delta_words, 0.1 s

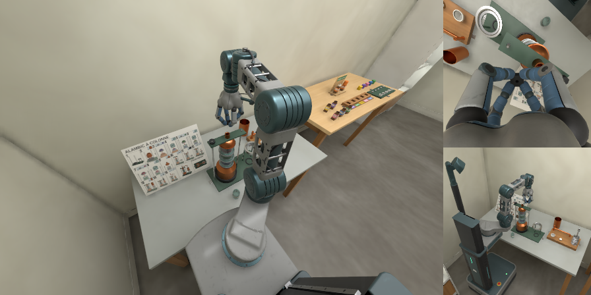R 36 444 563, -1 100 0, -95 -1 -30, 21, tips 0 -19 155, 19 0 155, 0 20 156, -20 0 156. Base. Camera 837, 0 75 67, 100 0 0

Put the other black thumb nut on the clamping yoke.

R right 44 up 6 near 8 tipaway 0 close 15t500526484i462500471m500459469r539500471 B500500500
